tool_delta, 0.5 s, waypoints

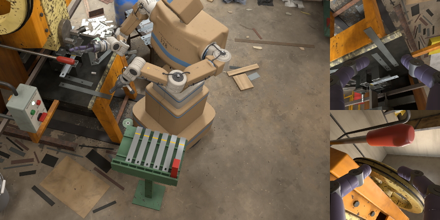R -413 1296 1235, -80 -28 -53, 60 -47 -65, 38, tips 0 -29 147, 0 26 147. L -200 1480 1133, -41 88 23, -63 -10 -77, 46, tips 0 32 146, 0 -31 146. Base. Camera 1655, 4 83 56, 100 -5 0

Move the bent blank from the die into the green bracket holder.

R617357446544486545499t500502499i500500500 L500500500500500500501t500500500i500500500
